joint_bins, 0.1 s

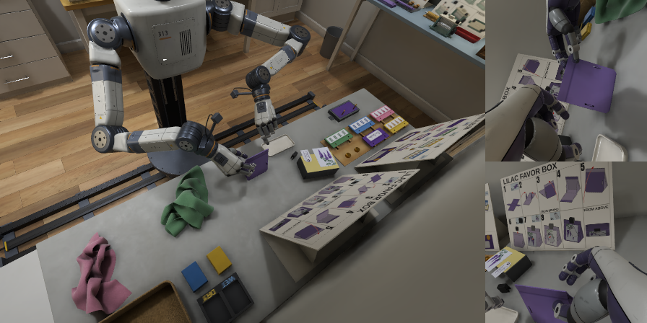R joints 45 24 -41 98 47 -54 66, 628 12 105, 3 78 -62, 100 -3 1, 30, tips 15 26 123, 23 70 125, 6 71 125, -10 40 65, -21 39 59. L joints 74 52 -84 124 25 -60 36, 571 144 96, 50 19 -84, -70 67 -26, 24, tips 15 -19 124, 15 -74 126, 7 -44 74, -10 -40 66, -21 -39 60. Torso joints 583. Base. Camera 964 -326 802, -41 38 -83, 55 83 11

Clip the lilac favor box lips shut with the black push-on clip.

128 127 128 129 124 127 132 65 128 127 128 128 129 128 128 128 128 128 128 128 128 128 128 135 131 124 120 149 137 104 65 128 128 128 128 128 128 128 128 128 128 128 128 128 128 128 128 128 128 128
